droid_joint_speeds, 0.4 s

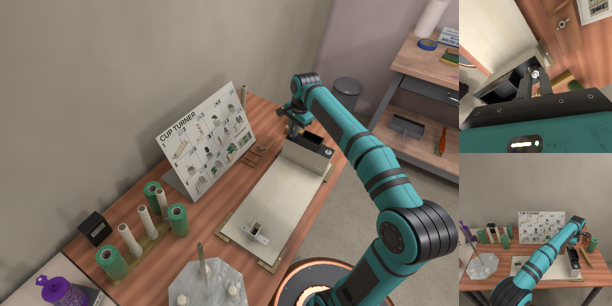R joints 57 -2 97 0 84 69, 375 -485 154, 1 0 -100, 81 -59 0, 15. Base. Camera 383 360 948, 19 -63 -76, -95 -31 2

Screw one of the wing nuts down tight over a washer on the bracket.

[-0.01, 0.01, -0.01, -0.02, 0.01, 2.10, 1.00, 0.000, 0.000, 0.000]
